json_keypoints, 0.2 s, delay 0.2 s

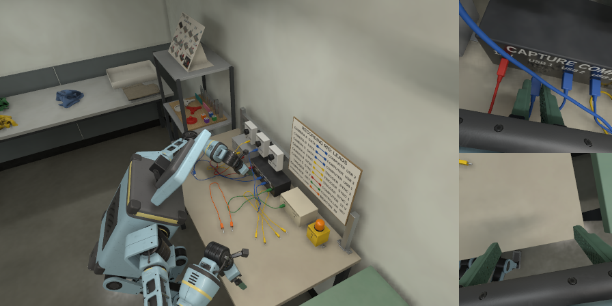R 385 -372 148, 33 9 -94, 26 -97 0, 110. L 621 295 55, 61 16 -78, 25 -97 0, 15. Base. Camera 270 -1028 1310, 13 77 -63, 98 -20 -4
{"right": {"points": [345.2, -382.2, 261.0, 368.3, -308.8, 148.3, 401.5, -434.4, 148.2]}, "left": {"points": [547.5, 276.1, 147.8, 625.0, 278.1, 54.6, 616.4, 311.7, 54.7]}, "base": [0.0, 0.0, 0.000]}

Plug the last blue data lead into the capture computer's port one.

{"right": {"points": [345.3, -382.3, 260.9, 368.4, -308.9, 148.2, 401.7, -434.6, 148.2]}, "left": {"points": [562.3, 278.8, 148.3, 634.7, 287.7, 52.4, 629.5, 307.3, 52.5]}, "base": [0.1, 0.0, 0.000]}
